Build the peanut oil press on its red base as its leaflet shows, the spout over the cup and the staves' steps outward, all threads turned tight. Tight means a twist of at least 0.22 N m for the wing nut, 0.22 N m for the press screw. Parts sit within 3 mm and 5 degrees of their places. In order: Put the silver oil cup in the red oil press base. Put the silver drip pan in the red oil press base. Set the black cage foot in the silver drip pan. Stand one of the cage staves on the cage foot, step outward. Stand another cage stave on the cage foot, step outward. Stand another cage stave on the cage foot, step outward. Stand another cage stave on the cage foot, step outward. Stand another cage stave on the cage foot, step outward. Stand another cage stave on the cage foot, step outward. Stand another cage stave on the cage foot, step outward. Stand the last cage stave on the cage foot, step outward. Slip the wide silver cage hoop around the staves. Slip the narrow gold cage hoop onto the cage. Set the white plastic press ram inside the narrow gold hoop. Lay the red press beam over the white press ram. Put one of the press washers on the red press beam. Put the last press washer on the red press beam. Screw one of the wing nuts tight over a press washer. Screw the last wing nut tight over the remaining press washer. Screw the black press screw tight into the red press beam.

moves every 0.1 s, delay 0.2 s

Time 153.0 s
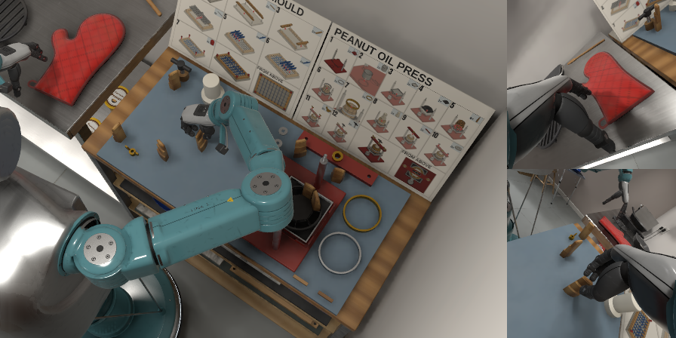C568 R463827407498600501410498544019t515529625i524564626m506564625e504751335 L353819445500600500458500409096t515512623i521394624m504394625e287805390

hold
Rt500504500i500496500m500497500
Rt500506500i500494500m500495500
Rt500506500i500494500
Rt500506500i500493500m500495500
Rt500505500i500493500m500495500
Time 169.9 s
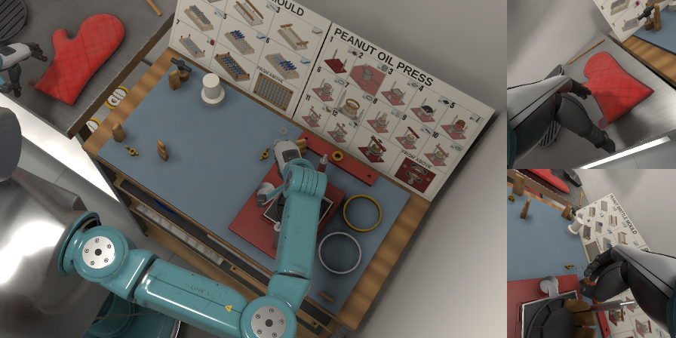C568 R511804375505600504490496599019t515530624i524564625m507564626e504748280 L353819445500600500458500409096t515512623i521394624m504394625e287805390

R453506530500520496500
R452505528500521495500
R449508525500522496500
R447506522500521496500
R446506518499521496500
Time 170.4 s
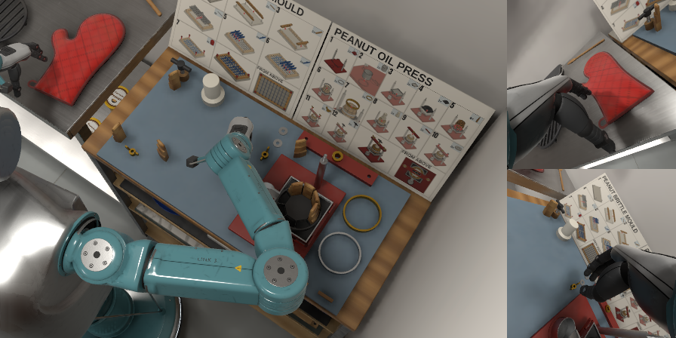C568 R486808390514599499525497597019t515530624i524564625m507564626e509745308 L353819445500600500458500409096t515512623i521394624m504394625e288805390

R445507514498521496500e475505589
R444508511497521497500e463507586
R444507509497520497500e452508579
R447507507497518497500e448499568
R452507506497516497500e446489556
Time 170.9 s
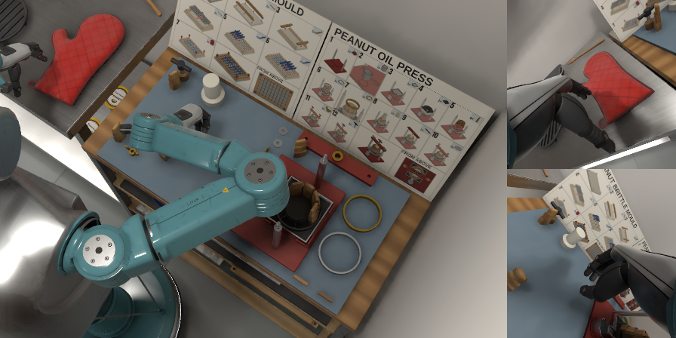C568 R457812398518598490559497581019t515530624i524564625m507564626e494748353 L353819445500600500458500409096t515512623i521394624m504394625e288805390

R466512504498512498500e456490538
R480518503499507499500e471495522
R492518501e484498511
R498511500500501500500e493496505
R500504500e499498501
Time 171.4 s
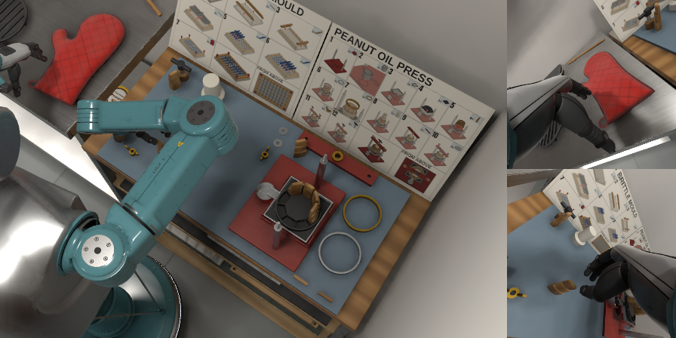C568 R438819400519597482575497566019t515530624i524564625m507564626e474745371 L353819445500600500458500409096t515512623i521394624m504394625e288805390

Re500499500
hold
hold
hold
R501507500
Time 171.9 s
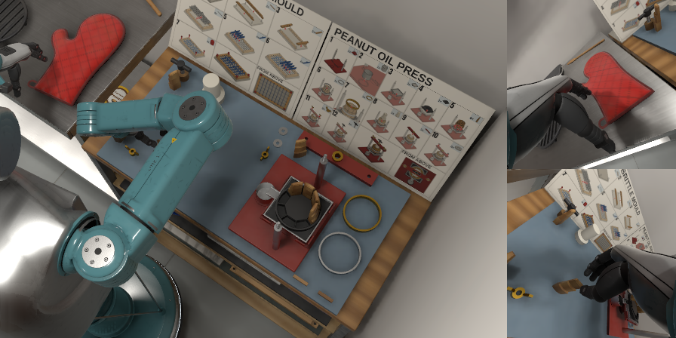C568 R438820400519597483575497566019t515530624i524564625m507564626e473744372 L353819445500600500458500409096t515512623i521394624m504394625e288805390

R501513500499500501500
R501515500
R501512500500500500500
R500509500
R500505500
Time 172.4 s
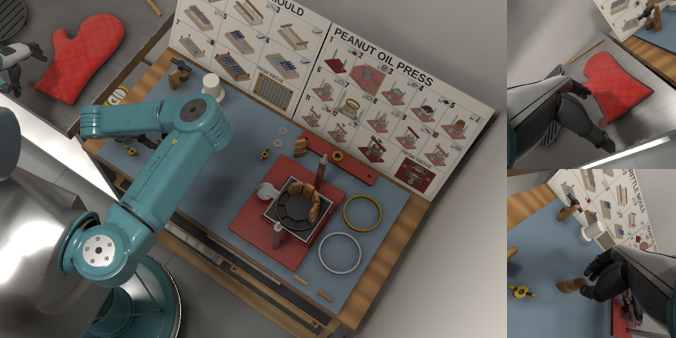C568 R439826400519597482575498566019t515530624i524564625m507564626e473748372 L353819445500600500458500409096t515512623i521394624m504394625e288805390

R500502500
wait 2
Rt500505500i500497500m500494499
hold
Ri500496500m500495500
Rt500504500i500496500m500496500
